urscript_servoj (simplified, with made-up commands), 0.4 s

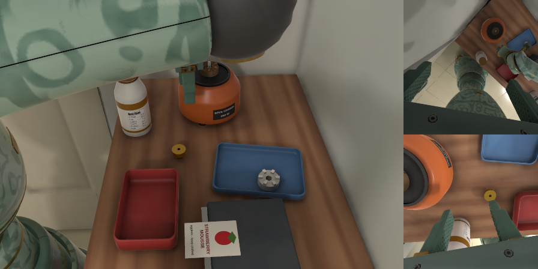R joints 104 21 -108 98 -112 88 -108, 467 -67 944, 0 0 -100, -38 -92 0, 53. L joints 156 -3 -147 29 -126 -162 93, 484 134 1420, 7 0 -100, 0 -100 0, 110. Torso joints 322. Camera 205 -538 1339, 38 61 -69, 84 -54 -1
right: servoj([1.8237, 0.3699, -1.8765, 1.7148, -1.9527, 1.5433, -1.8841])
right: rq_move(133)
left: servoj([2.7275, -0.0491, -2.5615, 0.5086, -2.1954, -2.8352, 1.6282])
left: rq_move(0)
set_torso([0.322])

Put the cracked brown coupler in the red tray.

right: servoj([1.8348, 0.1323, -1.8584, 1.2630, -1.8524, 1.6188, -2.1094])
